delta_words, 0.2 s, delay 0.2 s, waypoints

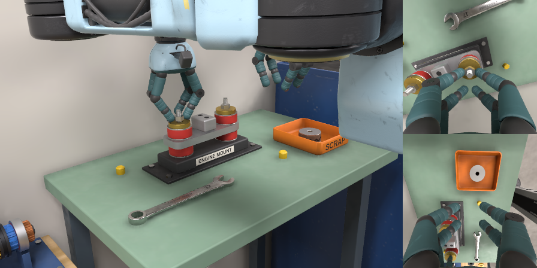R 156 197 831, 0 100 0, 65 0 -76, 33, tips 18 -25 130, 19 24 131, -19 25 131, -19 -25 131. L -59 235 768, 0 100 0, -94 0 -35, 16, tips 19 16 131, 19 -16 131, -19 -10 131, -19 11 131. Base. Camera 346, -1 35 94, 100 4 0

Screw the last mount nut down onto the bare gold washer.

R right 0 close 1t500500500i500500500m500500500r500500500 L right 1 cw 2 close 1t500500500i500500500m500505500r500494500 B500500500
